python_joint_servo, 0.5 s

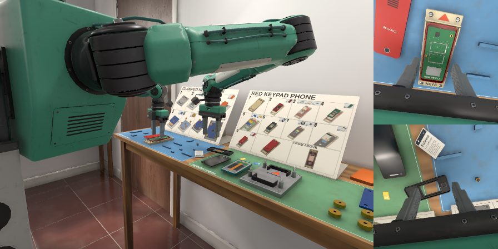R joints 103 36 -114 102 -83 72 -107, 583 -164 84, 0 0 -100, 18 98 0, 56. L joints 80 34 -90 105 81 -87 61, 548 113 42, -1 0 -100, -18 -98 0, 56. Torso joints 578. Base. Camera -192 -579 305, 80 56 -21, 58 -82 3
right.servo_j([1.801, 0.621, -1.991, 1.775, -1.440, 1.260, -1.870])
right.gripper.move(0.056)
left.servo_j([1.395, 0.591, -1.571, 1.827, 1.410, -1.517, 1.057])
left.gripper.move(0.056)
torso.move(0.578)
base.move(0.000, 0.000, 0.000)

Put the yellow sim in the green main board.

right.servo_j([1.801, 0.622, -1.991, 1.774, -1.439, 1.260, -1.867])
left.servo_j([1.401, 0.593, -1.565, 1.832, 1.418, -1.526, 1.059])
